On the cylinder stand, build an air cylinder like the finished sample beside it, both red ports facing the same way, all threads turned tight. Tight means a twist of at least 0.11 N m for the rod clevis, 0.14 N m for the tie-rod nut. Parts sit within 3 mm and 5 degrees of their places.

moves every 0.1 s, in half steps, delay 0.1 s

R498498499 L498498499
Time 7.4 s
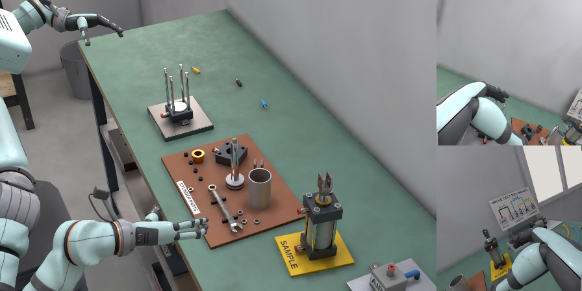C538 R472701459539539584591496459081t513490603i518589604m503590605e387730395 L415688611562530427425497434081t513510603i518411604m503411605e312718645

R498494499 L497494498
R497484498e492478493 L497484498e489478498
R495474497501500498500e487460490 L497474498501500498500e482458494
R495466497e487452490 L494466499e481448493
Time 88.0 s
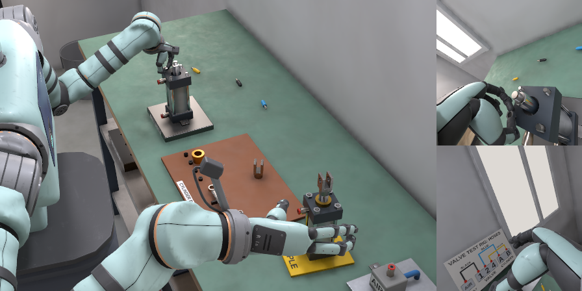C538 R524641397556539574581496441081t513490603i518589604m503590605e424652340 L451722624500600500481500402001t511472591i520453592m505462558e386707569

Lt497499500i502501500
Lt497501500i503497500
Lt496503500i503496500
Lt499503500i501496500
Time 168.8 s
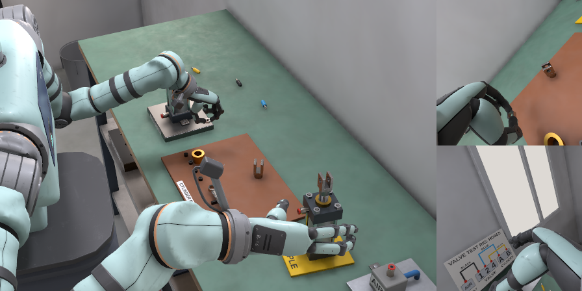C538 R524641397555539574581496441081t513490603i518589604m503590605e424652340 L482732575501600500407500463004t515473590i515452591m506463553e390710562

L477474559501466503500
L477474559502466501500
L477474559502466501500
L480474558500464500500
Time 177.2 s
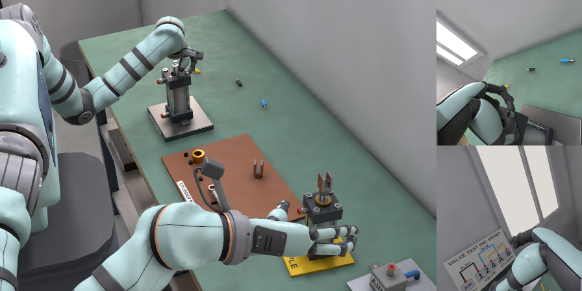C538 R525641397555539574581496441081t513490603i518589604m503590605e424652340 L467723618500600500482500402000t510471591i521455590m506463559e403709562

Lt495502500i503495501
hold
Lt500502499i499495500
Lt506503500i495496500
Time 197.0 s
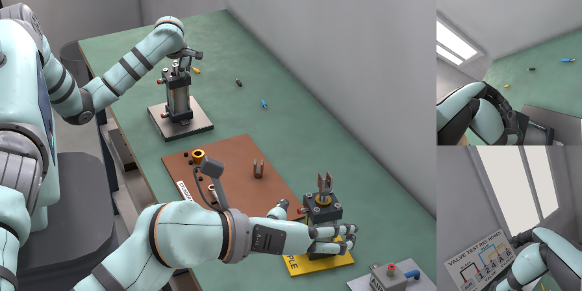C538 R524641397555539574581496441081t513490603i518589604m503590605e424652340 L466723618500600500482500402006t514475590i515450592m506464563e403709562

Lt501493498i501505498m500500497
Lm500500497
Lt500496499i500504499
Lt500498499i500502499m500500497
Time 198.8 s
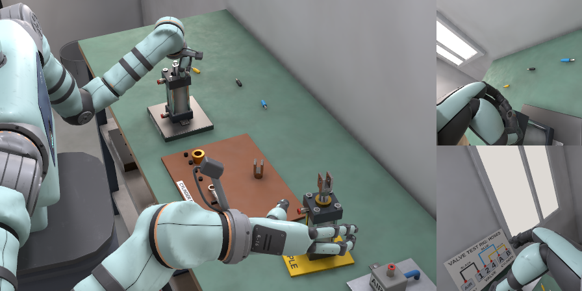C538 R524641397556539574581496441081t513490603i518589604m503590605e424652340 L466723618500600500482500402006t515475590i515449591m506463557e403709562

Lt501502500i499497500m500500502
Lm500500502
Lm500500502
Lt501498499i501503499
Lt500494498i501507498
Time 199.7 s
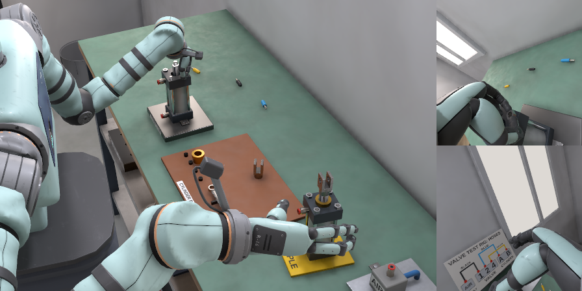C538 R524641397556539574581496441081t513490603i518589604m503590605e424652340 L466723618500600500482500402004t515474590i515450591m506463561e403709562

Lt498492497
Li503508496
Lt498491497m500500501
Li502508497
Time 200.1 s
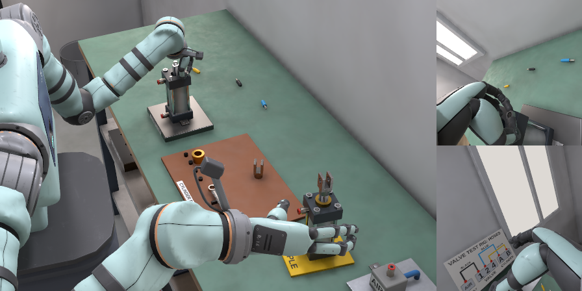C538 R525641397555539574581496441081t513490603i518589604m503590605e424652340 L467723618500600500482500402003t512473590i518452591m506463561e403709562

Lt499491497
Lt500491497i499508497
Lt497500500i502500500
Lt496502500i503498500
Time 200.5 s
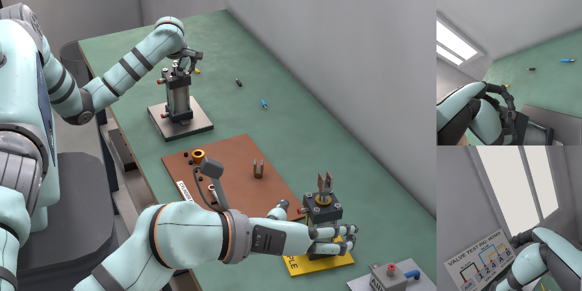C538 R524641397556539574581496441081t513490603i518589604m503590605e424652340 L467723618500600500482500402000t508470590i521454591m506463562e403709562

Lt496503500i504495500
Lt499503500i502496500
Lt504504500i497495500
Lt509504500i492496500
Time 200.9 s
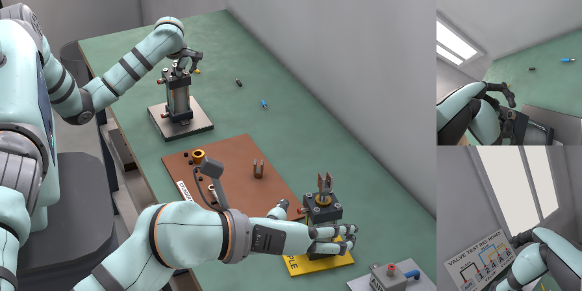C538 R524641397556539574581496441081t513490603i518589604m503590605e424652340 L466723618500600500482500402005t504473590i525450591m506463562e403709562

Lt510503500i490497500
Lt508500500i494500500
Lt504496499i498505499
Lt502492498i501509498
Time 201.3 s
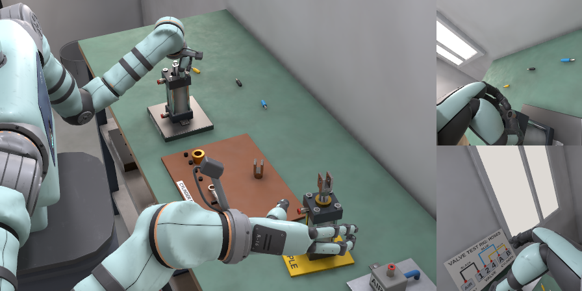C538 R524641397556539574581496441081t513490603i518589604m503590605e424652340 L466723618500600500482500402009t515476590i515447591m506463562e403709562

Lt500491497i501510497
Lt498492497
hold
Lt497493497i502507497
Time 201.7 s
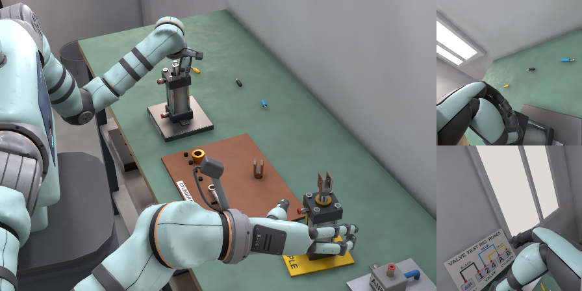C538 R525641397556539574581496441081t513490603i518589604m503590605e424652340 L467723618500600500482500402004t515473590i515451591m506463562e403709562

hold
Lt498492497i503508497
Lt498491497
hold
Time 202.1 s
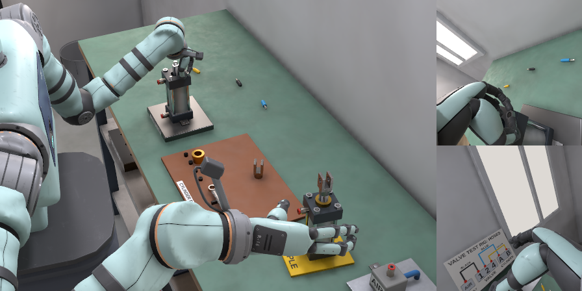C538 R525641397555539574581496441081t513490603i518589604m503590605e424652340 L467723618500600500482500402002t511472590i518452591m506463562e403709562

Lt500491497i500507497
hold
Lt497501500i504499500
Lt496503500i504495500
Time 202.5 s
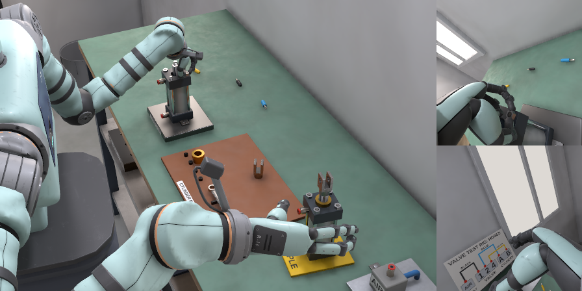C538 R525641397555539574581496441081t513490603i518589604m503590605e424652340 L467723618500600500482500402000t508470590i522454591m506463562e403709562

Lt497504500
Lt501504500i499495500
Lt506504500i494495500
Lt510503500i491496500
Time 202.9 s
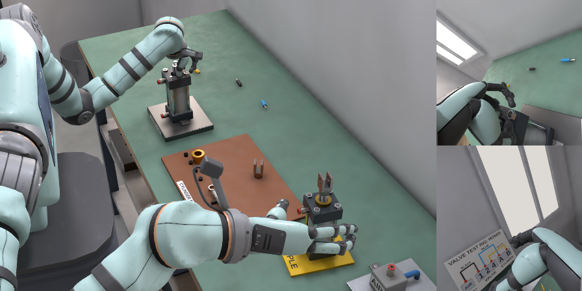C538 R524641397555539574581496441081t513490603i518589604m503590605e424652340 L466723618500600500482500402005t505474590i525449591m506463562e403709562

Lt509501500i492499500
Lt506498499i496503499
Lt502494498i499508498
Lt500491497i501510497
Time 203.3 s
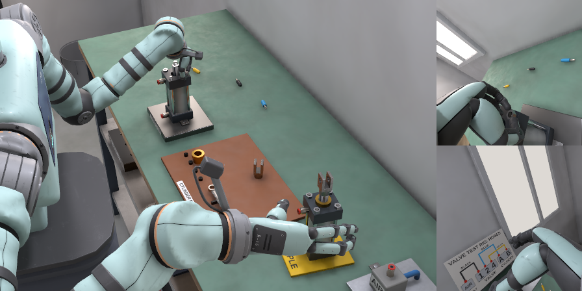C538 R524641397555539574581496441081t513490603i518589604m503590605e424652340 L466723618500600500482500402008t516475590i515448591m506463562e403709562

Lt498492498i501509498
hold
Li502507497
Lt498492497i502508496
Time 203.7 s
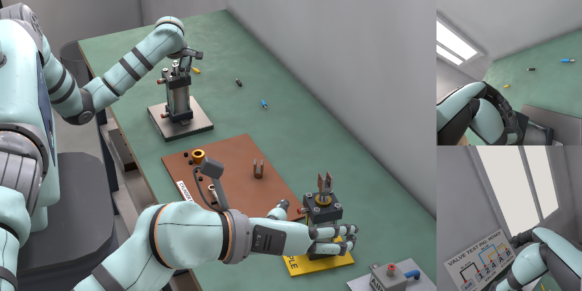C538 R524641397556539574581496441081t513490603i518589604m503590605e424652340 L467723618500600500482500402004t514473590i515451592m506463562e403709562

Lt498492497
Lt498492497i502508496
Lt499491497
Li502508497
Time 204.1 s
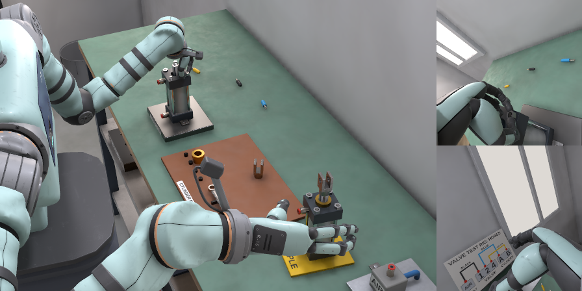C538 R524641397556539574581496441081t513490603i518589604m503590605e424652340 L467723618500600500482500402002t510472590i518452591m506463562e403709562

Lt501491497
Lt497499500i503500500
Lt496502500i503497500
Lt496503500i503495500
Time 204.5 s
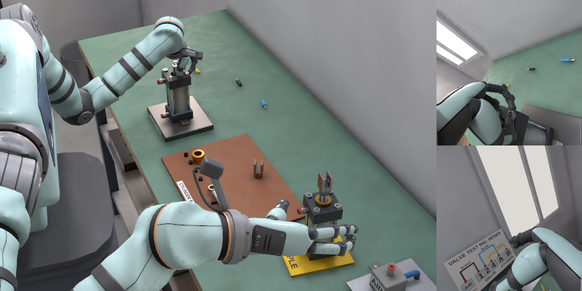C538 R524641397556539574581496441081t513490603i518589604m503590605e424652340 L466723618500600500482500402000t508471590i522454591m506463562e403709562

Lt499504500i501495500
Lt504504500i496495500
Lt509503500i491496500
Lt510502500i491497500
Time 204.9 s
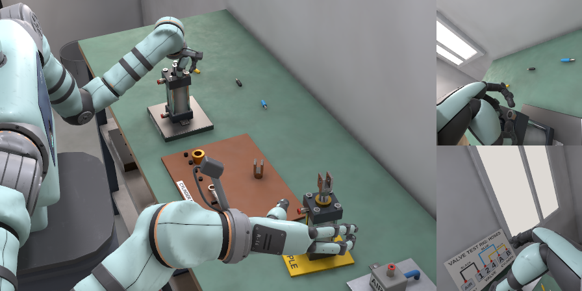C538 R524641397555539574581496441081t513490603i518589604m503590605e424652340 L466723618500600500482500402006t506474590i524448591m506463562e403709562

Lt507500499i494501499
Lt503496499i498506499
Lt501492498i501510498
Lt499491498i502510497
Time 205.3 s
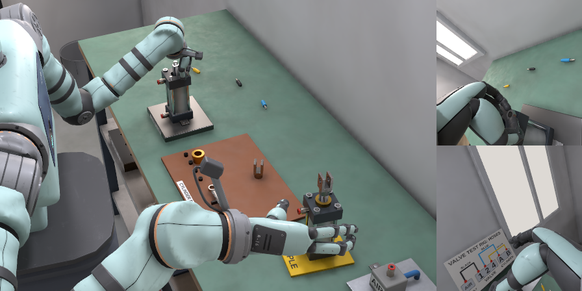C538 R524641397556539574581496441081t513490603i518589604m503590605e424652340 L466723618500600500482500402006t515475590i515449591m506463562e403709562

hold
Lt498493497
Lt498492497
Li502508497
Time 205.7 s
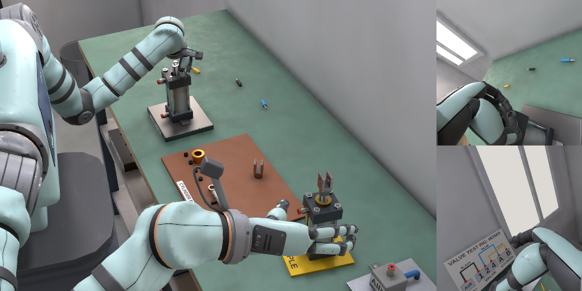C538 R524641397556539574581496441081t513490603i518589604m503590605e424652340 L467723618500600500482500402004t513473590i516451591m506463562e403709562

Lt499492497
Lt499491497i502508497
hold
Lt500491497i500508496
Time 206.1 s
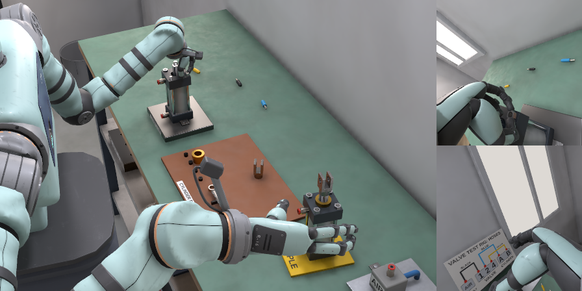C538 R524641397556539574581496441081t513490603i518589604m503590605e424652340 L466723618500600500482500402002t510472590i519452592m506463562e403709562

Lt497499500i502501500
Lt497501500i503498500
Lt496503500i503495500
Lt498503500
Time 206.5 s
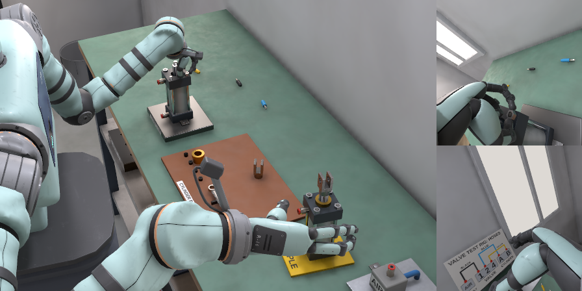C538 R524641397555539574581496441081t513490603i518589604m503590605e424652340 L466723618500600500482500402001t506471590i524453592m506463562e403709562

Lt503504500i498495500
Lt508504500i493496500
Lt510503500i490496500
Lt508501500i493499500
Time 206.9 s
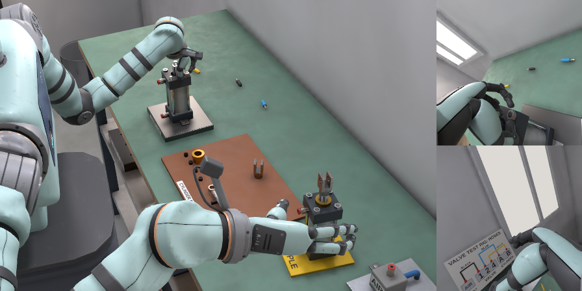C538 R524641397556539574581496441081t513490603i518589604m503590605e424652340 L466723618500600500482500402008t510476590i520447592m506463562e403709562

Lt504497499i496504499
Lt502493498i500509498
Lt500491497i501511497
Lt499492498
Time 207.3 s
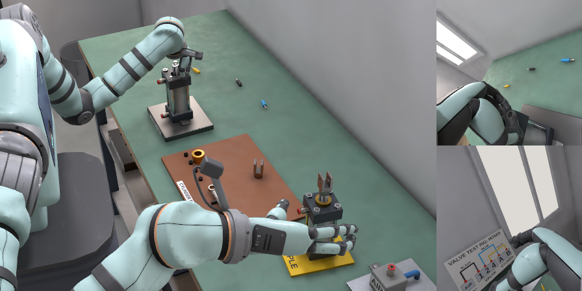C538 R524641397556539574581496441081t513490603i518589604m503590605e424652340 L466723618500600500482500402005t515474590i515450591m506463562e403709562

hold
Lt498492497i502507496
hold
Lt499492497i503507497
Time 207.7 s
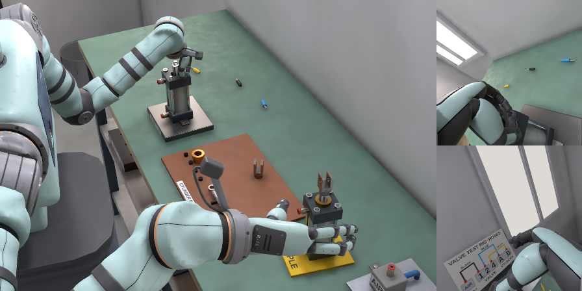C538 R524641397556539574581496441081t513490603i518589604m503590605e424652340 L466723618500600500482500402003t513473590i516451591m506463562e403709562

Lt498492497i502508497
Lt499491497i502508497
Lt499491497
Li499508496
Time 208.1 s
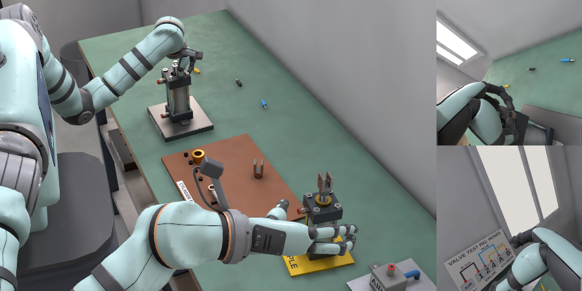C538 R524641397556539574581496441081t513490603i518589604m503590605e424652340 L466723618500600500482500402001t509472590i521453592m506463562e403709562

Lt497500500i502499500
Lt496503500i503496500
hold
Lt501504500i500495500
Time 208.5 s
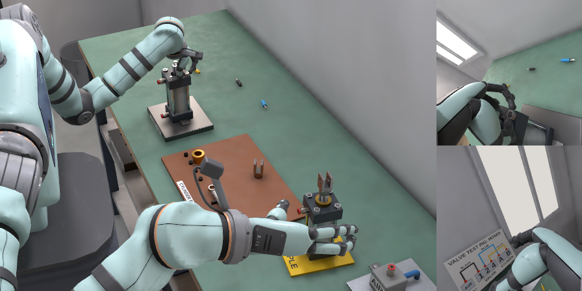C538 R524641397555539574581496441081t513490603i518589604m503590605e424652340 L466723618500600500482500402002t505472590i524452591m506463562e403709562

Lt506504500i495495500
Lt510503500i491496500
Lt509502500i491497500
Lt506499499i495502499
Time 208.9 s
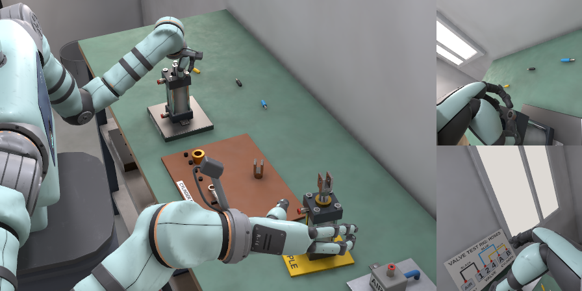C538 R524641397556539574581496441081t513490603i518589604m503590605e424652340 L466723618500600500482500402009t512476590i518446592m506463562e403709562

Lt503495498i499507498
Lt501491497i501511497
Lt499492498i502509497
Li501507498
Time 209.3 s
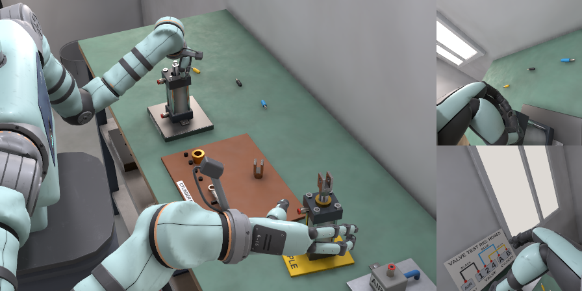C538 R524641397556539574581496441081t513490603i518589604m503590605e424652340 L466723618500600500482500402005t516474589i515451591m506463562e403709562

Lt498492498i502507497
hold
Lt498492497i502507497
hold
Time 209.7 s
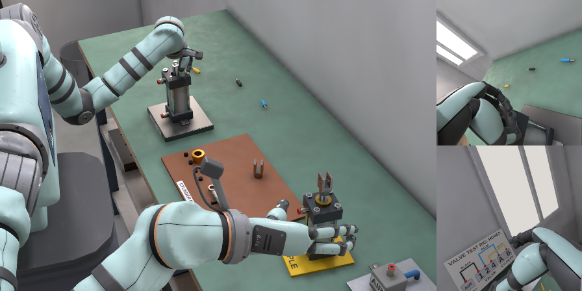C538 R524641397556539574581496441081t513490603i518589604m503590605e424652340 L466723618500600500482500402003t513473590i517451591m506463562e403709562

Lt498492497i501508497
Lt499491497i501508497
hold
Lt497499500i503501500
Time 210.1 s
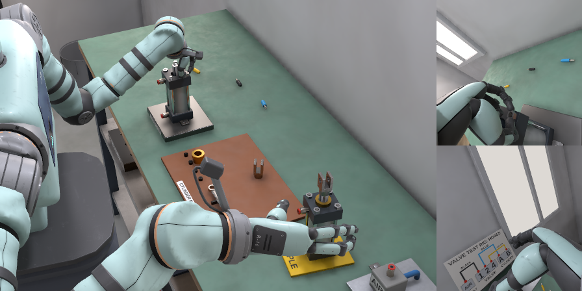C538 R524641397556539574581496441081t513490603i518589604m503590605e424652340 L467723618500600500482500402002t510472590i520452592m506463562e403709562

Lt496502500i504498500
Lt495503500i503496500
Lt498503500i502496500
Lt503503500i497495500
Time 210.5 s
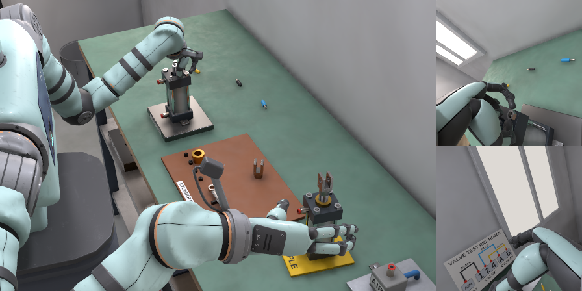C538 R524641397556539574581496441081t513490603i518589604m503590605e424652340 L466723618500600500482500402004t504473590i524451592m506463562e403709562

Lt509503500i493496500
Lt511503500i491497500
Lt508501499i494500499
Lt504497499i497505499
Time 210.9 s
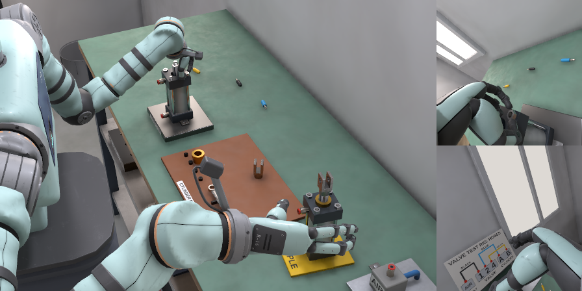C538 R524641397556539574581496441081t513490603i518589604m503590605e424652340 L466723618500600500482500402009t512476590i518446592m506463562e403709562

Lt501492498i500509497
Lt500491498i501510497
Lt498492498
hold
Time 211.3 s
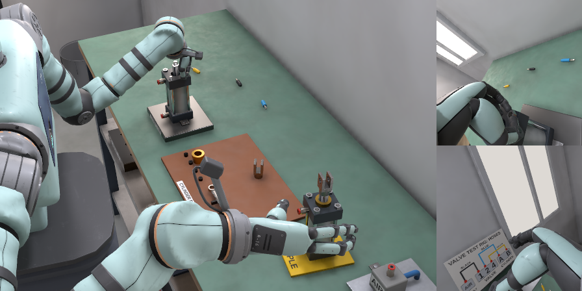C538 R524641397556539574581496441081t513490603i518589604m503590605e424652340 L466723618500600500482500402005t516474590i515450591m506463562e403709562

Lt498492497i502508496
Lt498492497
Lt498492497i503508497
Lt498491497
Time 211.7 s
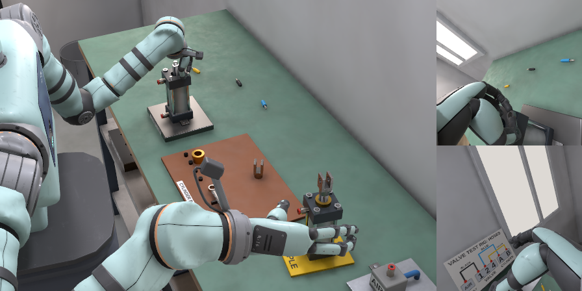C538 R525641397555539574581496441081t513490603i518589604m503590605e424652340 L467723618500600500482500402003t512473590i516451591m506463562e403709562

Li502508497
Lt500491497
Li499508496
Lt496501500i502499500
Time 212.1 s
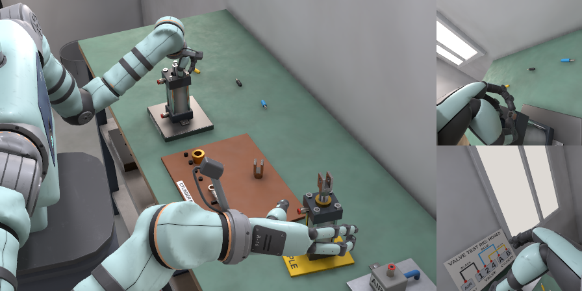C538 R524641397556539574581496441081t513490603i518589604m503590605e424652340 L466723618500600500482500402000t508471590i522453592m506463562e403709562

Lt495503500i503496500
Lt497504500
Lt501504500i499495500
Lt507504500i494495500
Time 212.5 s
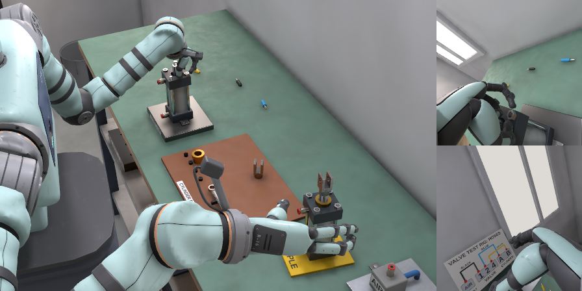C538 R524641397555539574581496441081t513490603i518589604m503590605e424652340 L466723618500600500482500402003t504473590i524451591m506463562e403709562

Lt510503500i491496500
Lt509501500i492498500
Lt506498499i496503499
Lt502494498i499508498
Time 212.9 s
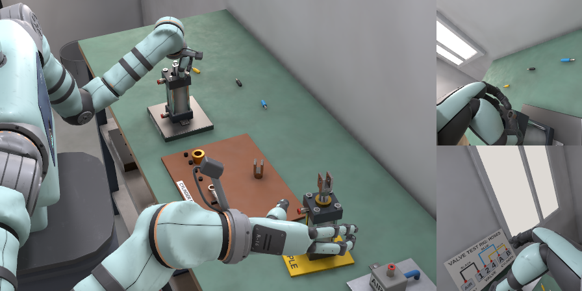C538 R524641397556539574581496441081t513490603i518589604m503590605e424652340 L466723618500600500482500402009t514476590i515446591m506463562e403709562

Lt501491497i502511497
Lt499492498
Lt498492498
hold
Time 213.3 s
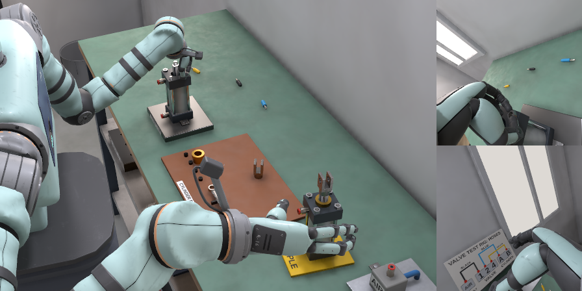C538 R524641397556539574581496441081t513490603i518589604m503590605e424652340 L466723618500600500482500402004t515474590i516451591m506463562e403709562

Lt498492497i501507496
Lt499492497i501507496
Lt499492497i502508497
Lt499491497
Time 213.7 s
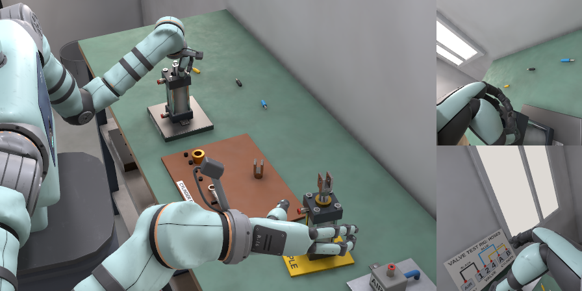C538 R525641397555539574581496441081t513490603i518589604m503590605e424652340 L467723618500600500482500402002t511472590i518451591m506463562e403709562

hold
Lt500491497i499507496
Lt497500500i502500500
Lt495502500i503497500
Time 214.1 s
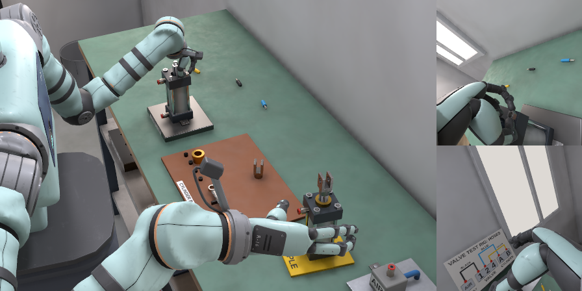C538 R524641397556539574581496441081t513490603i518589604m503590605e424652340 L466723618500600500482500402000t508471590i522453591m506463562e403709562

Lt496503500i503496500
Lt499504500i501495500
Lt505504500i496495500
Lt510503500i492496500
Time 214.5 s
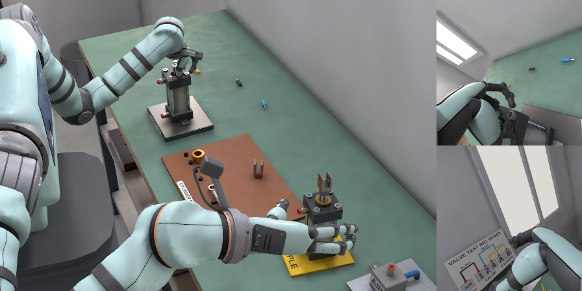C538 R524641397556539574581496441081t513490603i518589604m503590605e424652340 L466723618500600500482500402004t504473590i524450591m506463562e403709562

Lt510502500i491497500
Lt507500499i495501499
Lt503496499i498506499
Lt501492498i501510498
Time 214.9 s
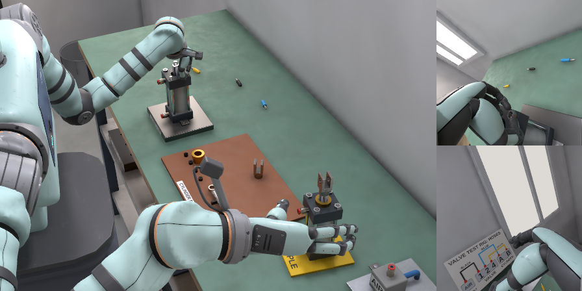C538 R524641397555539574581496441081t513490603i518589604m503590605e424652340 L466723618500600500482500402009t515476590i515446591m506463562e403709562

Lt498491498i501510497
hold
hold
Lt499492497i502508497
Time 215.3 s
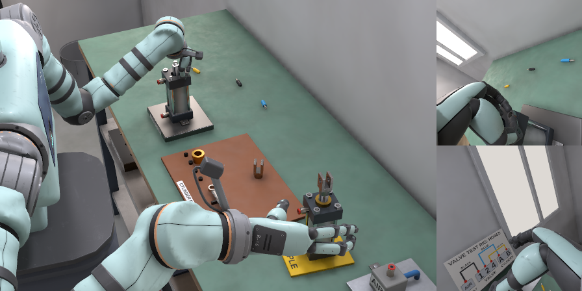C538 R524641397556539574581496441081t513490603i518589604m503590605e424652340 L467723618500600500482500402004t514473590i515451591m506463562e403709562

Lt499492497
Lt499492497i503508497
Lt499491497
Lt499491497
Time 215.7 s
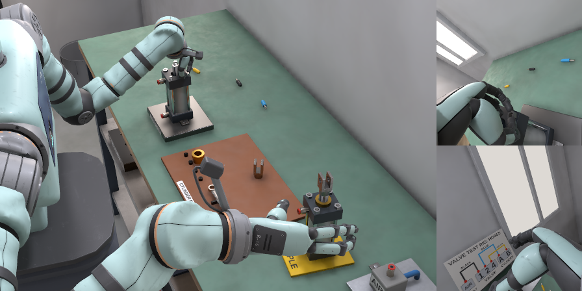C538 R524641397556539574581496441081t513490603i518589604m503590605e424652340 L467723618500600500482500402002t511472590i518452592m506463562e403709562

Li500508496
Lt497499500i503501500
Lt496501500i503499500
Lt495503500i503496500
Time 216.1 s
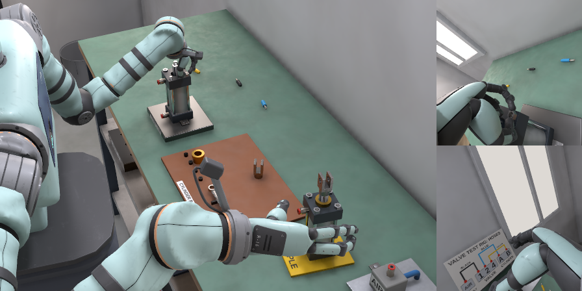C538 R524641397556539574581496441081t513490603i518589604m503590605e424652340 L466723618500600500482500402000t508471590i522454591m506463562e403709562

Lt497503500i502496500
Lt502503500i498495500
Lt508503500i493495500
Lt511503500i491496500
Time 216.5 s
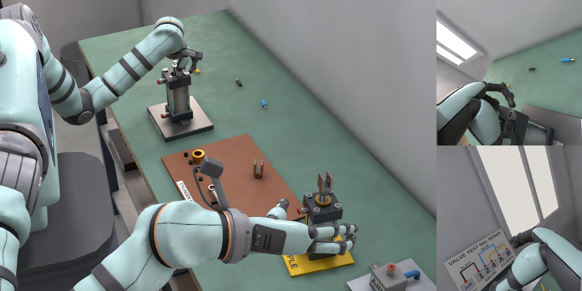C538 R524641397556539574581496441081t513490603i518589604m503590605e424652340 L466723618500600500482500402006t506474590i523448592m506463562e403709562

Li493499499
Lt505498499i497504499
Lt502493498i500509498
Lt501490497i501511497
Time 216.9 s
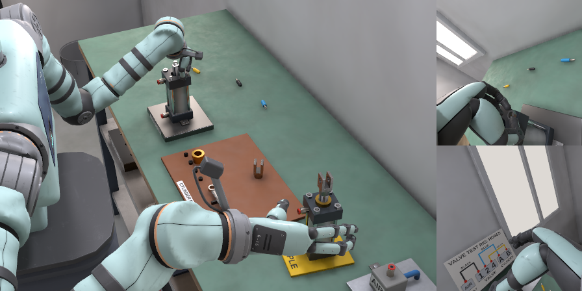C538 R524641397555539574581496441081t513490603i518589604m503590605e424652340 L466723618500600500482500402009t515476590i515447591m506463562e403709562

Lt498492497
hold
Lt498492497i502508497
Lt498492497
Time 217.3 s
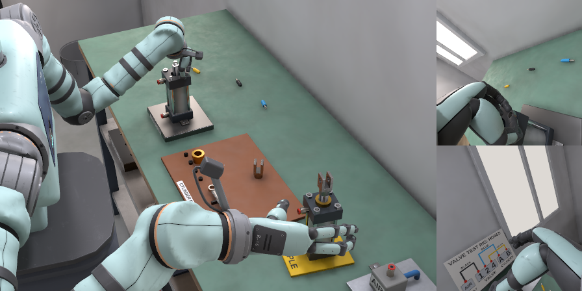C538 R524641397556539574581496441081t513490603i518589604m503590605e424652340 L467723618500600500482500402004t514473590i515451591m506463562e403709562

Lt498491497i503508497
Li502508496
Lt499491497
Lt500491497i500507497
